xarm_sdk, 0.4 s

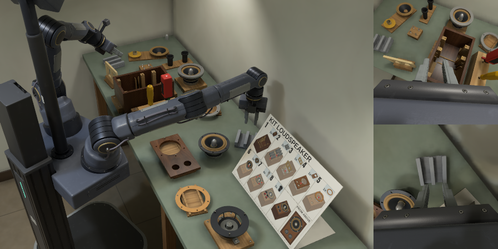R 644 -420 933, 1 0 -100, 52 -85 0, 28. L 438 230 1074, 68 -1 -73, -1 -100 0, 28. Base. Camera -556 -1287 2109, 53 56 -63, 73 -69 0
right.set_servo_cartesian([644.2, -420.0, 933.4, 180.0, -0.5, 31.3])
right.set_gripper_position(216)
left.set_servo_cartesian([438.3, 230.2, 1074.0, 179.9, -43.0, -0.3])
left.set_gripper_position(215)
base.move(0.0, 0.0, 0.0)

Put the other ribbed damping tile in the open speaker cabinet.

right.set_servo_cartesian([651.4, -405.5, 868.7, 180.0, -0.4, 31.4])
left.set_servo_cartesian([438.6, 229.9, 1073.7, 179.9, -43.0, -0.3])
base.move(0.1, -0.1, 0.0)
